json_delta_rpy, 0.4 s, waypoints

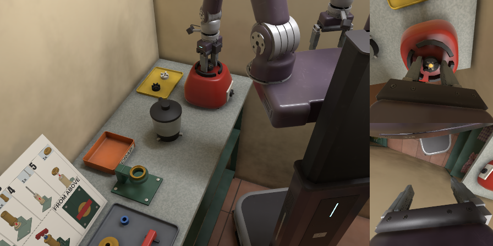R 245 -85 280, 0 0 -100, 0 100 0, 94. L 381 307 153, 1 0 -100, 61 -79 0, 47. Base. Camera -675 501 899, 71 -6 -71, -12 -99 -4

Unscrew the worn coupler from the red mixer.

{"right": {"position": {"x": -0.3, "y": 0.3, "z": 0.1}}, "left": {"position": {"x": -0.6, "y": 0.8, "z": -0.1}, "rotation": {"roll": -0.2, "pitch": 0.1, "yaw": 2.1}, "grip": 0.00}}
